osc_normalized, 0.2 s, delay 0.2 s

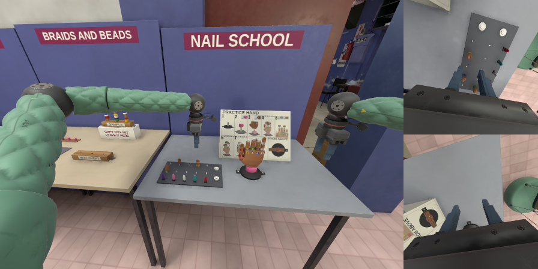R 811 -264 181, 0 0 -100, -97 -25 0, 53. L 742 286 154, 0 0 -100, -96 -27 0, 34. Camera 143 33 521, 84 32 -44, 35 -94 0

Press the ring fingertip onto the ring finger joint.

[0.000, 0.002, 0.001, 0.000, 0.000, 0.000, 0.05, -0.043, 0.213, -0.155, 0.000, 0.000, 0.000, 0.38]
